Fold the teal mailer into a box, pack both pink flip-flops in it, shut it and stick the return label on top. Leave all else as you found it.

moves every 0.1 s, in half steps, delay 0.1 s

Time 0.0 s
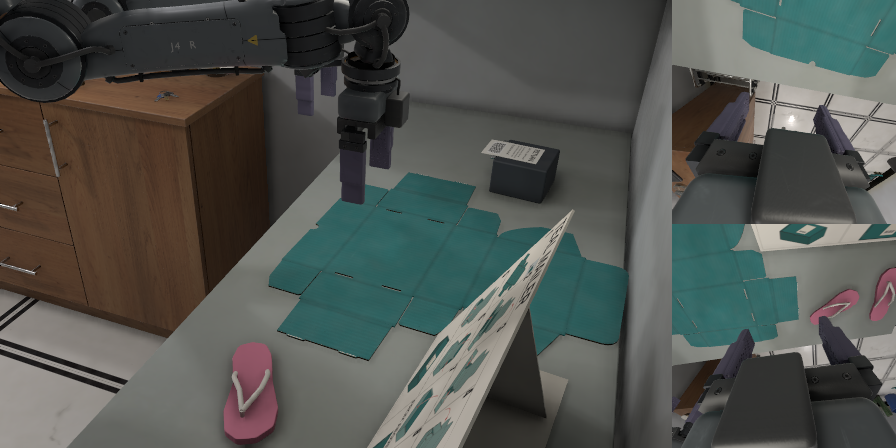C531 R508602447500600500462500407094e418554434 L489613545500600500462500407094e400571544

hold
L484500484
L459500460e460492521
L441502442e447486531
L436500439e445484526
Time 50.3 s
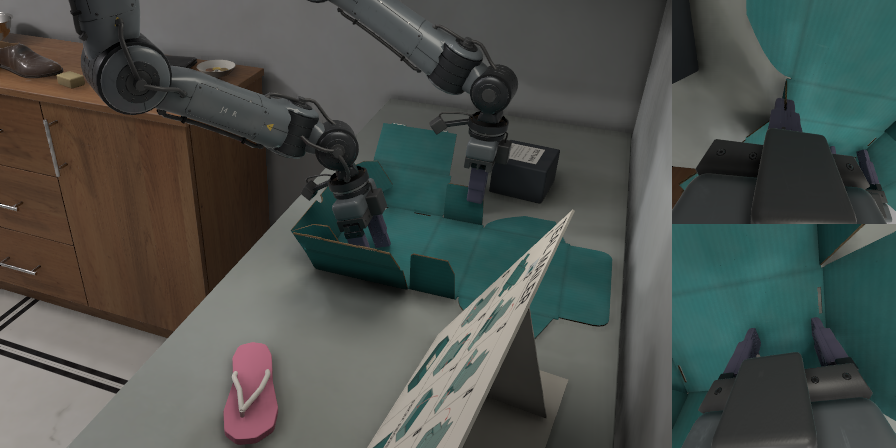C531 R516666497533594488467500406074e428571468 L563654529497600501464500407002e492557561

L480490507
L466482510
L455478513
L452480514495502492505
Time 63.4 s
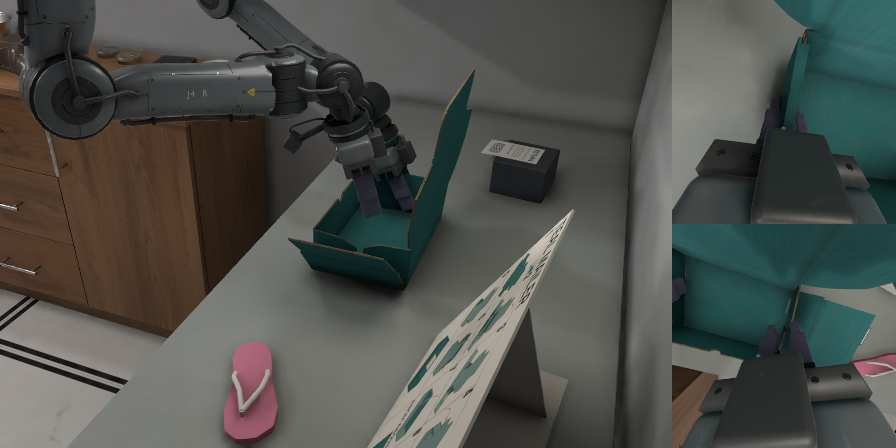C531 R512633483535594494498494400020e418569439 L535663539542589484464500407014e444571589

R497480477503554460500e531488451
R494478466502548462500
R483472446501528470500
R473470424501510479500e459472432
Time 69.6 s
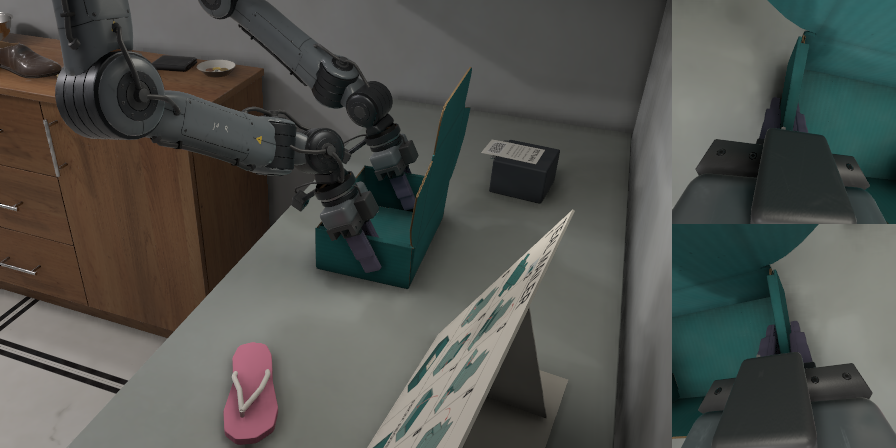C531 R515659483545588485464503407019e433569437 L536663540541590484465500406014e444571589

R494500483496502502490
R495502485496502502492
hold
hold
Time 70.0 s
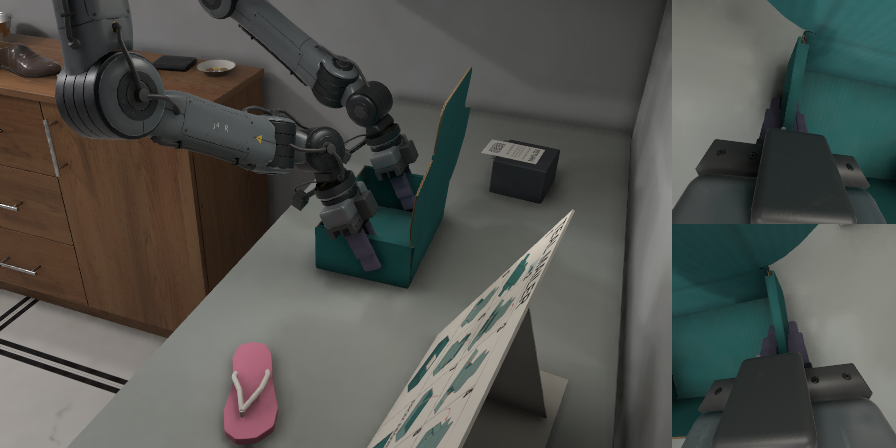C531 R514659483544588484463502407014e433569437 L536663540541590484465500407014e444571589

hold
R499502490497500501510
R502504492
R505504496
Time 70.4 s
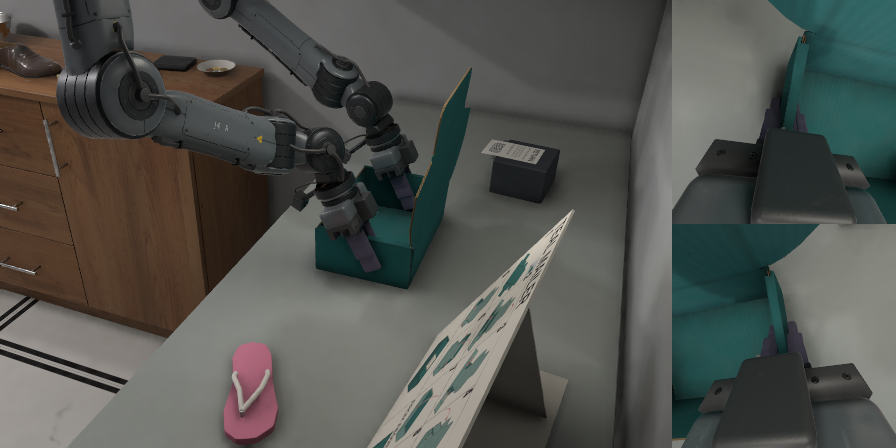C531 R514660482544588484464501407013e433569437 L536663540541590485465500406014e445571589

R507504500497500501506
R505500499
R498492496
hold
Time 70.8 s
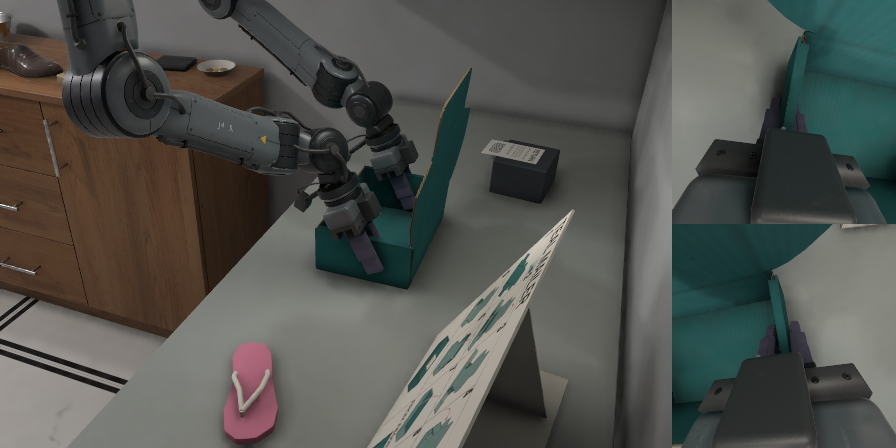C531 R516660482544588483464500407019e434569438 L536663540541590485465500406014e445571589

hold
hold
R498500499500500500487
hold
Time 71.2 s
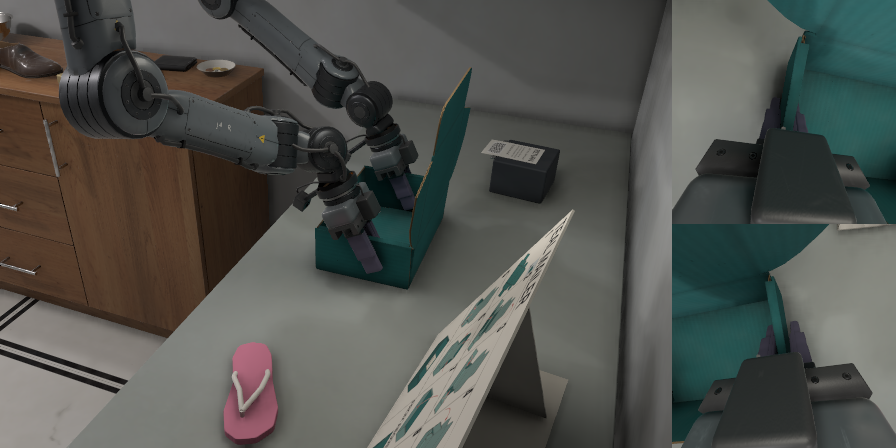C531 R515659482544588483464500407014e434569437 L536663540541590485465500406014e445571589

hold
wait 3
R500508500
R501516503
R501522503
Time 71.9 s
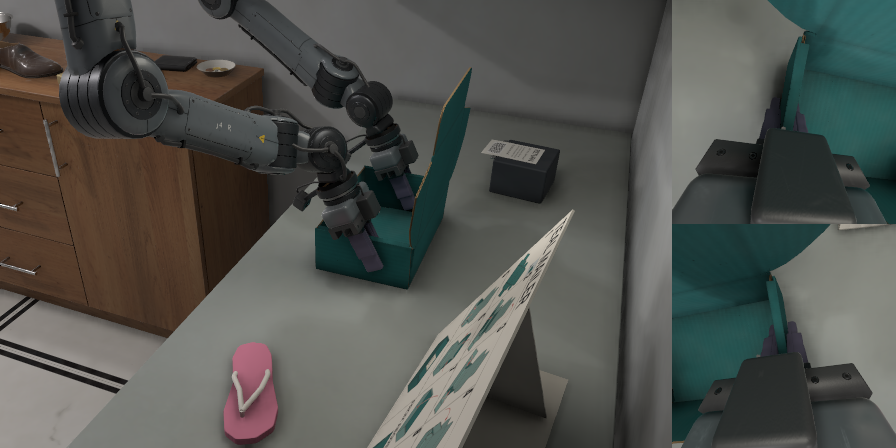C531 R515659482544588483464500407013e434569438 L536663540541590485465500407014e445571589

R501526503502500501508
R501528503
R501528503
R501532503
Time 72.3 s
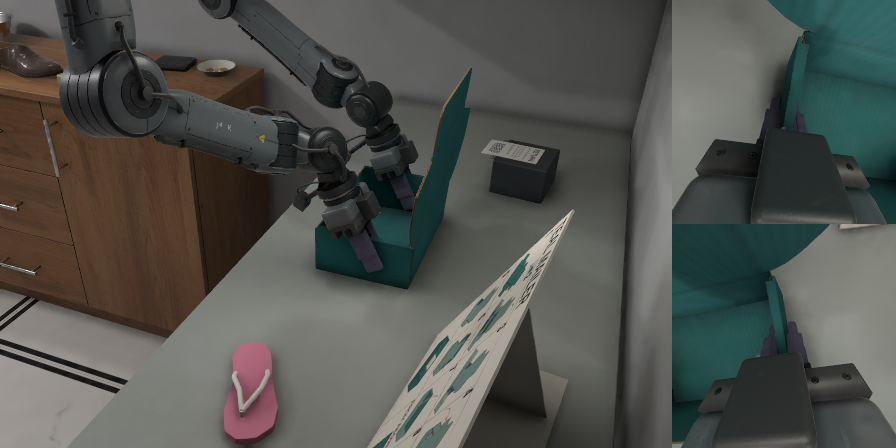C531 R515660482544588483463500407013e434569438 L536663540541590485465500406014e445571589

R501536503
R500530504
R500528504e512500512
R500526504
